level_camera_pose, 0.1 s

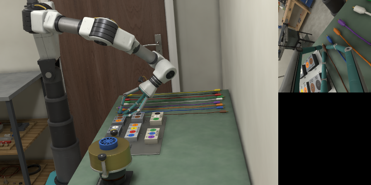R -147 652 1678, -77 64 -8, 63 77 7, 18, tips 0 -17 200, 14 5 198, -14 5 198. Base. Camera 664, -3 31 95, 99 11 0
R463663669423564492563577507018t500500500i500500500m500500500 B500500500

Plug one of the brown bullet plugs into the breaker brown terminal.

R463664669423564492563577507000t500501500i484496496m516496496
